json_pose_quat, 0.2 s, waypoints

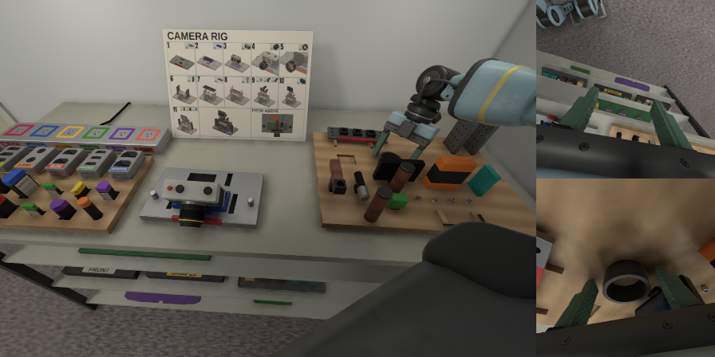R 474 -558 38, -8 33 -94, -97 -24 0, 78. L 370 276 267, 0 -1 -100, 44 90 -1, 70. Base. Head -27 47. Camera 201 -36 466, 61 -31 -73, -45 -89 0
{"right": {"position": [0.474, -0.558, 0.038], "rotation": [0.107, -0.776, 0.606, 0.136], "gripper": 0.078}, "left": {"position": [0.370, 0.276, 0.267], "rotation": [0.002, 0.224, 0.975, -0.005], "gripper": 0.070}, "base": [0.000, 0.000, 0.000], "head": [-0.465, 0.812]}

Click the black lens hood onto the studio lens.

{"right": {"position": [0.474, -0.558, 0.036], "rotation": [0.107, -0.776, 0.606, 0.135]}}
